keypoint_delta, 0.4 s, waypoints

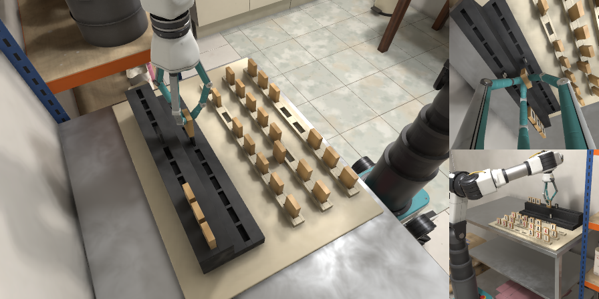R -106 469 421, -5 100 -4, 84 3 -55, 6, tips 0 -7 198, 14 8 199, -4 0 198. Base. Camera 1457, -4 81 58, 100 5 0

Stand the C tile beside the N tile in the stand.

R492499387505500495495499501t500509497i482490494m516495494 B500500500
